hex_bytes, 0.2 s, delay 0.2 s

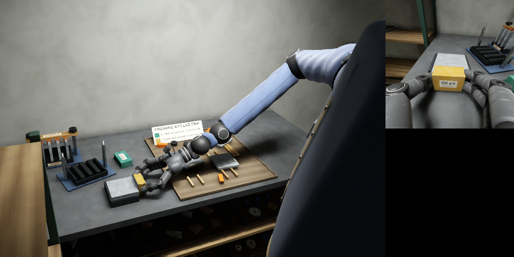R -151 762 1003, -82 43 -38, -42 0 91, 60, tips 0 -44 176, 15 38 177, -15 38 178. Camera 1654, 3 46 89, 100 -5 0

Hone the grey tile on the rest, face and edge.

83D8066A08007EB801B4D800800800800800800800800800
